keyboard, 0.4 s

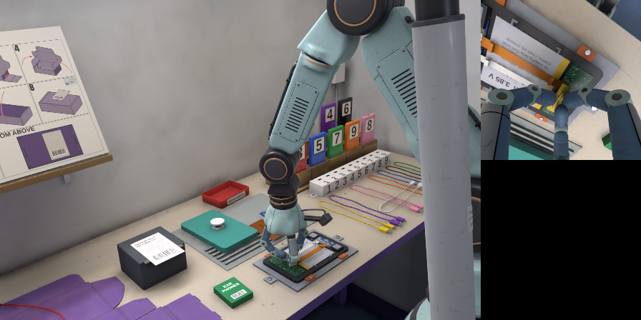R 82 596 866, 6 100 6, -74 9 -66, 10, tips 0 -15 132, 10 6 132, -10 6 132. Base. Camera 1426, -2 37 93, 100 5 0

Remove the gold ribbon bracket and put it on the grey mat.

> r4 x10 index -1 -1 0
